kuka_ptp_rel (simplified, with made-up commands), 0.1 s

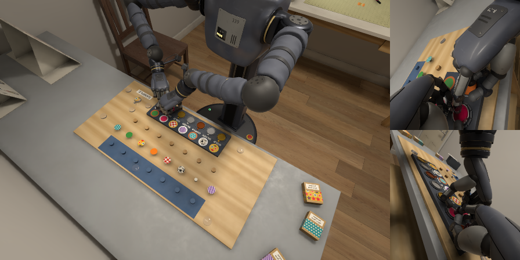R joints 55 67 -94 131 16 -22 46, 396 -111 831, 21 28 -94, 56 75 34, 0, tips 33 78 94, 29 110 121, 5 41 64, -10 37 58, -22 37 55. L joints 94 16 -119 117 38 -54 88, 428 -50 842, 0 0 -100, -79 61 0, 22, tips 17 -20 107, 17 -71 108, 6 -43 74, -10 -40 66, -21 -39 59. Torso joints 664. Base. Camera 785 421 1582, -41 -36 -84, -67 74 1

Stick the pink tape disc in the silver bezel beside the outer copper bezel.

R: PTP_REL {A1 -0.64, A2 -0.04, A3 0.17, A4 -0.45, A5 -0.59, A6 0.42, A7 0.14}
L: PTP_REL {A1 0.12, A2 0.03, A3 0.06, A4 0.06, A5 0.16, A6 0.00, A7 -0.06}
L: GRIP(21.8)
L: SET_thumb({thumb_x -0.2, thumb_y -1.1, thumb_z 0.0})
